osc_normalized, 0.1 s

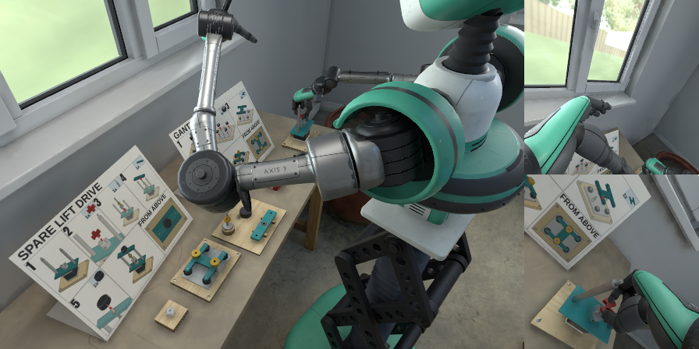R 589 -298 126, 9 -16 -98, 94 34 3, 3, tips 15 34 124, 16 59 125, 7 45 65, -10 43 58, -21 41 53. L 546 65 549, 13 -83 -54, -99 -6 -15, 96, tips 15 12 123, 21 -106 124, 4 -106 125, -13 -107 122, -28 -104 102. Base. Camera -156 672 844, 54 -54 -65, -71 -71 0

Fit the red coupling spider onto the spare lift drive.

[-0.001, -0.002, -0.005, -0.006, 0.037, -0.009, 1.00, 0.000, 0.000, 0.000, 0.000, 0.000, 0.000, 0.000, 0.000, 0.000, 0.000, 0.000, 0.000, 0.000, 0.000, 0.000, 0.000, 0.000, 0.000, 0.000, 0.000, 0.000, -1.00, 0.000, 0.000, 0.000, 0.000, 0.000, 0.000, 0.000, 0.000, 0.000, 0.000, 0.000, 0.000, 0.000, 0.000, 0.000, 0.000, 0.000, 0.000]
